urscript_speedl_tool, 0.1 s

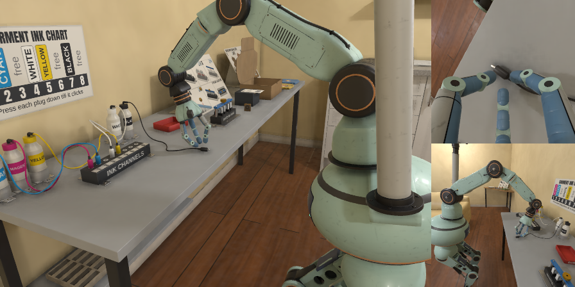R -66 392 1054, 34 94 -10, -89 35 29, 23, tips 0 -20 146, 17 10 147, -17 10 147. Base. Camera 431, -1 36 93, 100 2 0

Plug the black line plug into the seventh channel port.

speedl(in_tool([-0.002, 0.006, 0.045, 0.00, 0.00, 0.00]), a=5)
rq_move(214)
set_thumb([0.000, 0.000, 0.000])
set_index([0.000, 0.000, 0.000])
set_middle([0.000, 0.000, 0.000])
set_base([0.000, 0.000, 0.00])
